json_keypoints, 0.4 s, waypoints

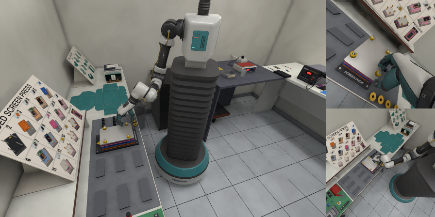R 394 -376 82, 0 0 -100, 54 -84 0, 40, tips 15 20 124, 24 77 125, 6 73 125, -10 41 65, -21 39 59. Base. Camera 1037 -66 702, -79 -11 -60, -16 99 3
{"arm": {"points": [393.8, -375.7, 201.9, 377.4, -350.4, 81.9, 409.7, -401.2, 81.9], "thumb": [15.3, 19.7, 123.9], "index": [23.8, 76.6, 125.1], "middle": [6.3, 73.2, 125.0], "ring": [-9.8, 41.0, 65.2], "little": [-21.0, 39.5, 59.3]}, "base": [0.0, 0.0, 0.000]}

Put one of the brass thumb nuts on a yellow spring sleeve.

{"arm": {"points": [332.4, -388.3, 225.8, 315.8, -364.1, 105.8, 348.8, -412.5, 105.8], "thumb": [15.2, 19.9, 123.9], "index": [23.8, 73.6, 125.1], "middle": [6.3, 73.1, 125.0], "ring": [-9.8, 40.2, 66.0], "little": [-20.7, 39.5, 59.3]}}
